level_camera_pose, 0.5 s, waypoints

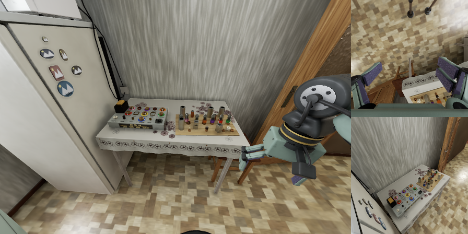R 265 331 186, 0 100 0, -91 0 40, 120. Base. Head 24 35. Camera 567, 0 58 82, 100 0 0
R566583296500600500409500540120 B500500500 E500500

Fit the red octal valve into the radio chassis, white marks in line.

R566583297500600500409500540120 B579555514
